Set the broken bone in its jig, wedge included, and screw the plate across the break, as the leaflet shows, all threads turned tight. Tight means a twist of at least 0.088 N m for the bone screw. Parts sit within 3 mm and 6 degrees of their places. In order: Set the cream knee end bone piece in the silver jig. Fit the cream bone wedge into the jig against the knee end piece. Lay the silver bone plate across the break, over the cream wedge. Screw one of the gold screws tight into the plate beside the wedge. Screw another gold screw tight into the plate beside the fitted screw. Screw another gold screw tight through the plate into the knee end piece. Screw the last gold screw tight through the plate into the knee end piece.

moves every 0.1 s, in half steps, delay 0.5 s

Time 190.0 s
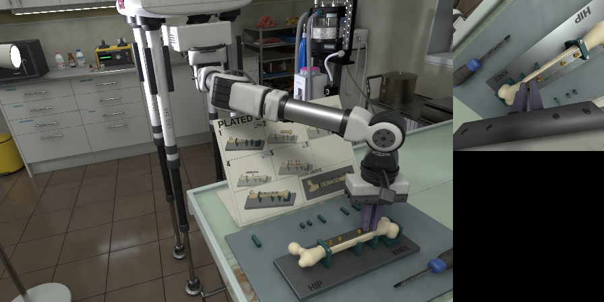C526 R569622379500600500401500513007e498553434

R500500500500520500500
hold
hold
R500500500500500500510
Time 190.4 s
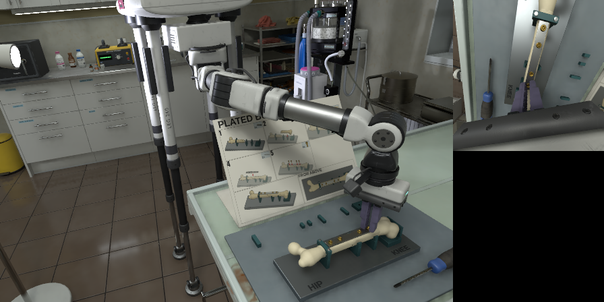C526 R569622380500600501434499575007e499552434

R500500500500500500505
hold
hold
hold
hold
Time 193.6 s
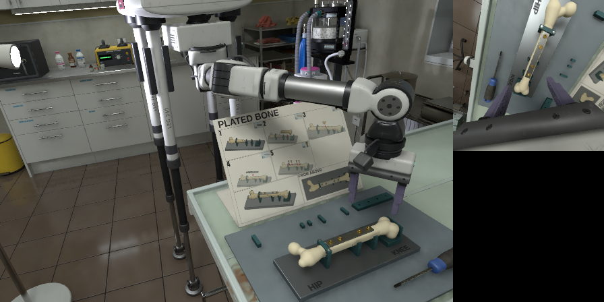C526 R569609379500600501415499552070e499545435

hold
hold
R498506500
R498514500
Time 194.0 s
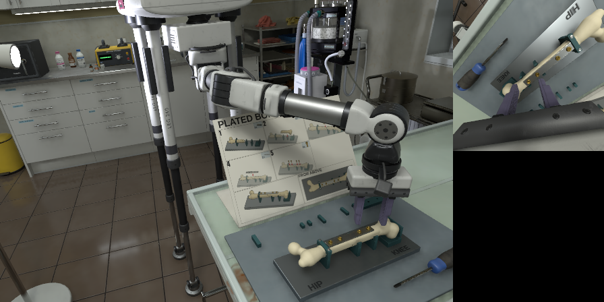C526 R569618379500600501401500511034e499552434

R498514500
R500510500
hold
hold
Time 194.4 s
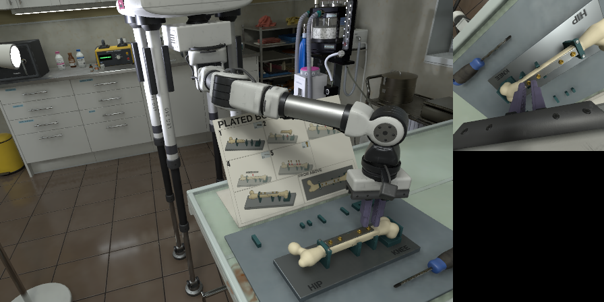C526 R570619379500600501400500504012e498552434

R500500500500500500488
hold
hold
hold
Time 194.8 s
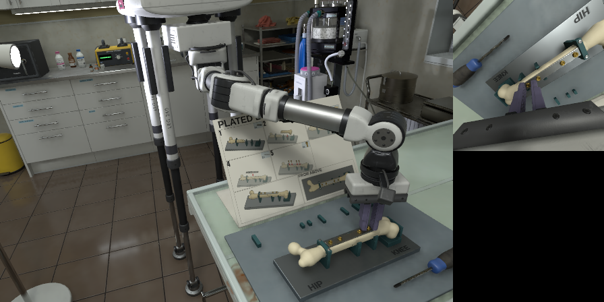C526 R569622380500600501400500504012e498554434

R500500500500504500500
R500500500500526500500
R500500500500548500500
R500500500500560500500
R498500500500562500500
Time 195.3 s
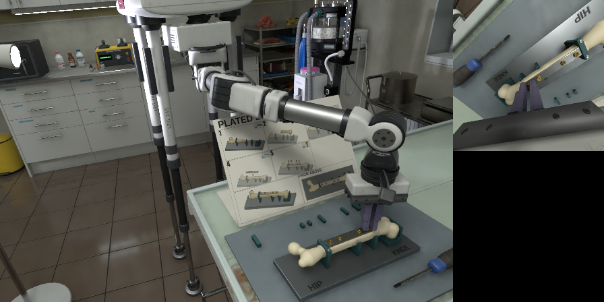C526 R569622380500600501400500504007e498554434

R498500500500560500500
R498500498500556500500
R498500500500538500500
hold
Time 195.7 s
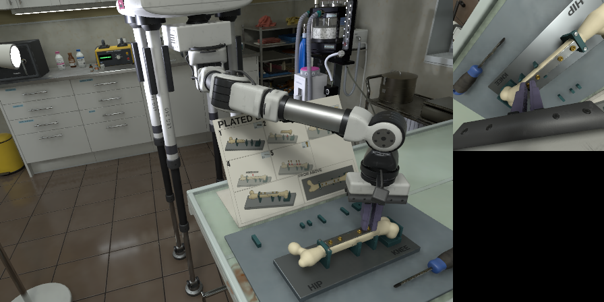C526 R569622380500600501402500522007e498554434

hold
hold
R498500500500500502510
R498500500500500502506
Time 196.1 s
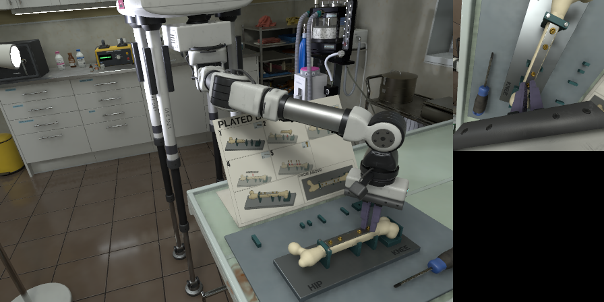C526 R570622380500600501421500561007e498553434

hold
hold
R500500500
hold
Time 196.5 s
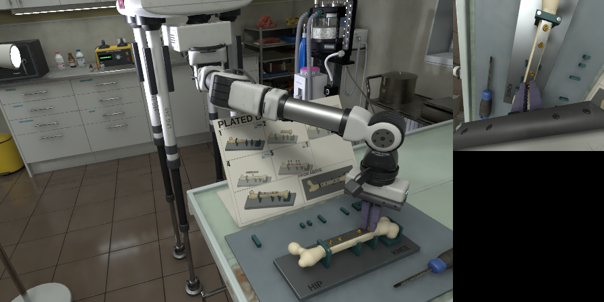C526 R570622380501600501425500567007e498553434

hold
hold
hold
R500488500
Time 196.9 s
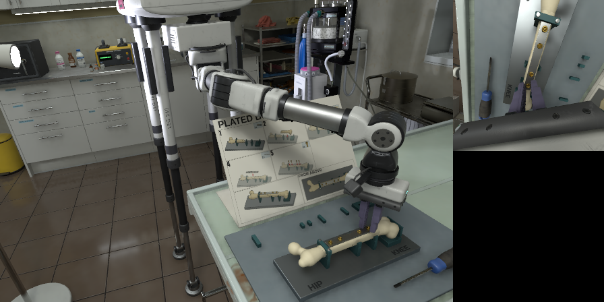C526 R569622380500600501425499567013e498553434

R500470500500500500540
R500442500500500500540
R500418500500500500540
R500404498500500500540
R500406500500500500540
R500430500500500500540
R500456500500500500540
